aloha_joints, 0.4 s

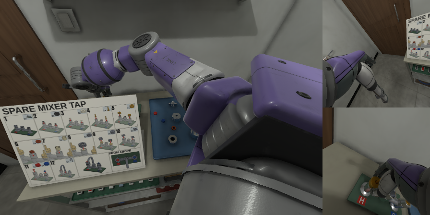R joints 122 35 -120 69 67 -72 102, 648 -326 91, 0 1 -100, 51 -86 -1, 33, tips 14 23 124, 24 71 125, 6 70 125, -10 40 63. L joints 101 80 -40 131 84 -95 47, 401 290 320, 0 0 -100, -100 0 0, 96, tips 15 12 123, 21 -106 124, 4 -106 125, -13 -107 122. Torso joints 445. Base. Head -60 43. Camera 123 -72 485, 37 -63 -68, -86 -51 0
[1.766, 1.390, -0.693, 2.281, 1.470, -1.665, 0.822, 1.00, 0.015, 0.012, 0.123, 0.021, -0.106, 0.124, 0.004, -0.106, 0.125, -0.013, -0.107, 0.122, 2.136, 0.611, -2.098, 1.196, 1.177, -1.256, 1.773, 0.34, 0.014, 0.023, 0.124, 0.024, 0.071, 0.125, 0.006, 0.070, 0.125, -0.010, 0.040, 0.063, 0.445, 0.000, 0.000, 0.000, -1.039, 0.742]

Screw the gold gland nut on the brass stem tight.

[1.764, 1.392, -0.693, 2.281, 1.471, -1.663, 0.822, 1.00, 0.015, 0.012, 0.123, 0.021, -0.106, 0.124, 0.004, -0.106, 0.125, -0.013, -0.107, 0.122, 2.005, 0.338, -2.010, 0.664, 1.327, -1.569, 1.996, 0.36, 0.015, 0.022, 0.124, 0.024, 0.072, 0.125, 0.007, 0.072, 0.125, -0.010, 0.040, 0.064, 0.445, 0.000, 0.000, 0.000, -1.037, 0.742]
